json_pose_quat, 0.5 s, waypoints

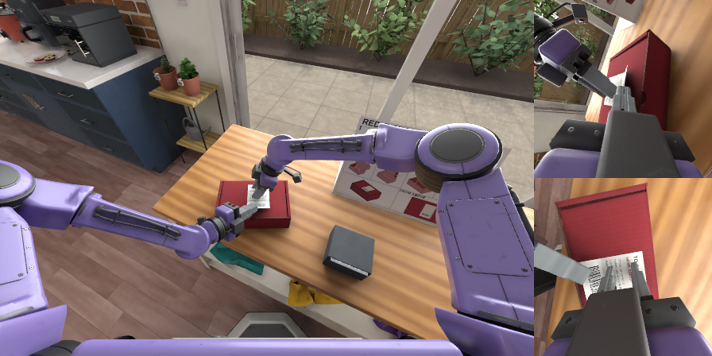R 529 36 95, 2 37 -93, 100 2 2, 29. L 459 48 97, 67 -64 -36, -48 -1 -88, 0. Base. Head 0 50. Camera 127 0 646, 64 0 -77, 0 -100 0
{"right": {"position": [0.529, 0.036, 0.095], "rotation": [0.128, -0.686, -0.702, -0.142], "gripper": 0.029}, "left": {"position": [0.459, 0.048, 0.097], "rotation": [0.131, -0.449, 0.692, -0.550], "gripper": 0.000}, "base": [0.000, 0.000, 0.000], "head": [0.001, 0.874]}

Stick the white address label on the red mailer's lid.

{"right": {"position": [0.530, 0.035, 0.091], "rotation": [0.127, -0.686, -0.702, -0.143]}, "left": {"position": [0.459, 0.048, 0.098], "gripper": 0.008}, "head": [0.003, 0.873]}
